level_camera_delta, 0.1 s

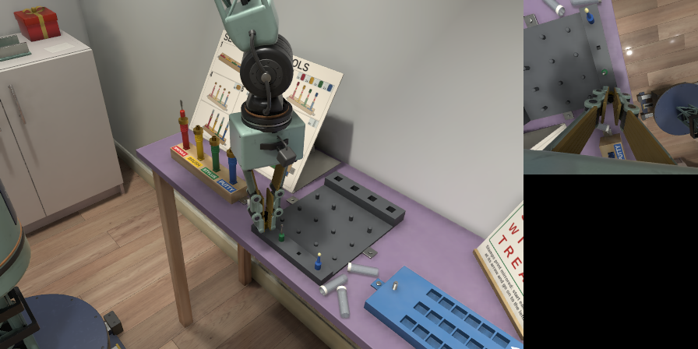R 12 601 656, 0 100 0, -94 0 -34, 11. Camera 637, 1 59 80, 100 -1 0

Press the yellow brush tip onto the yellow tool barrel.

R500496500500500500489
